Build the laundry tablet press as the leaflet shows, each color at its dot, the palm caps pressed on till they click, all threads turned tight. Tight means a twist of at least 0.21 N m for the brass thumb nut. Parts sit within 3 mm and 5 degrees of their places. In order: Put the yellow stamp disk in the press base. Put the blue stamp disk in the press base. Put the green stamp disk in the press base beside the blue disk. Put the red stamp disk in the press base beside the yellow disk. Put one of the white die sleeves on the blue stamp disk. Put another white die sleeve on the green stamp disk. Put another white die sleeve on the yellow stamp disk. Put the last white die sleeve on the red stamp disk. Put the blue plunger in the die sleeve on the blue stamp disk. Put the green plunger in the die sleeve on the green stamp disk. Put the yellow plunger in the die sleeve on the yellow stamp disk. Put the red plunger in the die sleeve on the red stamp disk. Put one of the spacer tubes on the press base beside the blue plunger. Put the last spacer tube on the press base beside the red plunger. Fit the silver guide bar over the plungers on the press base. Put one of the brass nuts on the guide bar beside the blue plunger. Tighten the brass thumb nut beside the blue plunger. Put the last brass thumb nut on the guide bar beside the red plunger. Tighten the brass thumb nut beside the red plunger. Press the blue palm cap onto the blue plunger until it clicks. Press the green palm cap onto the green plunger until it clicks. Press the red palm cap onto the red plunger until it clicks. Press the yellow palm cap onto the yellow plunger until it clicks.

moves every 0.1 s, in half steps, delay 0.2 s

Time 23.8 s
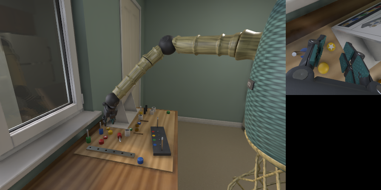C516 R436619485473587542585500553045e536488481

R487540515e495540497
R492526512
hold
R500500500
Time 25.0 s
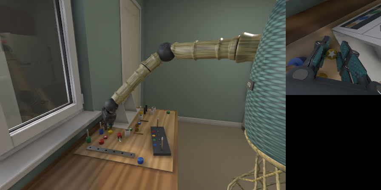C516 R433629489473587542585501553027e535496479

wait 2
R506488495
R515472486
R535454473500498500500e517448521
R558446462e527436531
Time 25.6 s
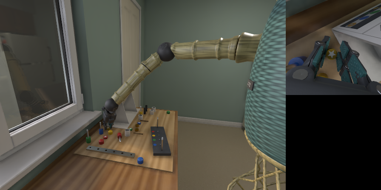C516 R434627488473587542585501553027e536493480

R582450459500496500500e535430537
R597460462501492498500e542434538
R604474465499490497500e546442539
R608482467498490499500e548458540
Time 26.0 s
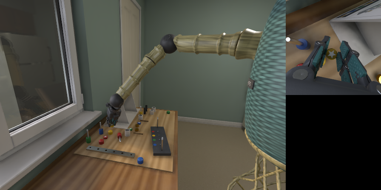C516 R448617480471586541583501556027e543479487

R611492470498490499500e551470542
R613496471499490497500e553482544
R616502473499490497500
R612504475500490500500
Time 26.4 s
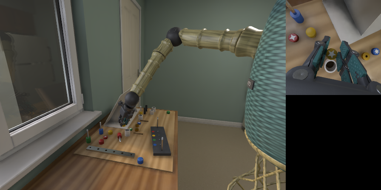C516 R470614473468586539578501562027e554471497

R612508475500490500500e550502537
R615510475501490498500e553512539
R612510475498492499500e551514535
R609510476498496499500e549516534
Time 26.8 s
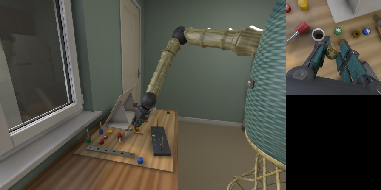C516 R495615468465586536573501568027e566471505

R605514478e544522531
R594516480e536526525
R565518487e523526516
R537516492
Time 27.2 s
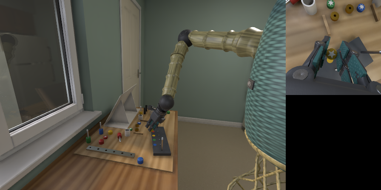C516 R518617463464587535571501570027e576476512

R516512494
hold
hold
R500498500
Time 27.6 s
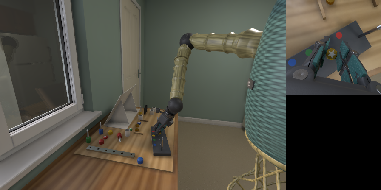C516 R525620461464587535571501570027e577479513

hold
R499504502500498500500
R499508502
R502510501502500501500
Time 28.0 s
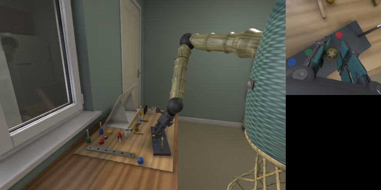C516 R525620461464587535571501570027e577479513

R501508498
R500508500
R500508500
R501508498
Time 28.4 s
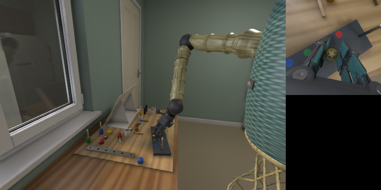C516 R525622462464586535571501570027e576480512

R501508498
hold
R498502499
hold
